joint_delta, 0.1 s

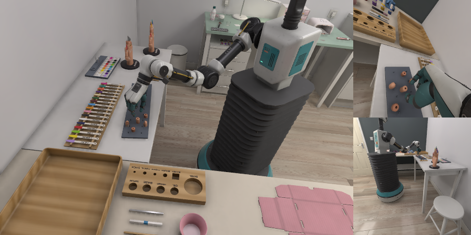R joints 57 -4 69 8 -84 -16, 694 -157 851, -1 0 -100, 94 35 -1, 14, tips 15 26 124, 15 68 125, 6 43 74, -10 41 66, -21 40 59. Torso joints 246. Base. Camera 996 559 1516, -44 -60 -66, -85 53 8

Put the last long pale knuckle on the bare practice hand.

R495495489495517500501t500501500i500500500m500500500l499500500 B500500500
